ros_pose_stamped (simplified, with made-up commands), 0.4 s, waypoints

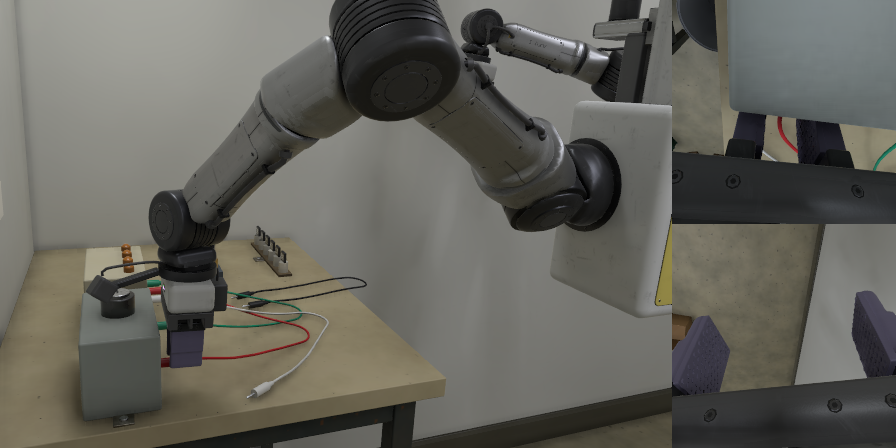R 504 59 357, 7 12 -99, 96 27 10, 94. L 104 700 63, 0 5 -100, 100 0 0, 25. Base. Camera -586 781 405, 90 -36 -24, -36 -93 5
right_pose: {position: {x: 0.5040, y: 0.0592, z: 0.3575}, orientation: {x: -0.600, y: -0.797, z: -0.066, w: 0.009}}
right_gripper: {position: 0.0940}
left_pose: {position: {x: 0.1040, y: 0.7002, z: 0.0627}, orientation: {x: -0.707, y: -0.707, z: -0.019, w: 0.016}}
left_gripper: {position: 0.0246}
base: {forward: 0.0000, left: 0.0000, turn_left: 0.000}

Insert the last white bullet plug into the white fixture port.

right_pose: {position: {x: 0.5039, y: 0.0592, z: 0.3575}, orientation: {x: -0.600, y: -0.797, z: -0.066, w: 0.009}}
left_pose: {position: {x: 0.0972, y: 0.6548, z: 0.0784}, orientation: {x: -0.620, y: -0.784, z: -0.017, w: 0.019}}
base: {forward: 0.0001, left: 0.0001, turn_left: 0.000}
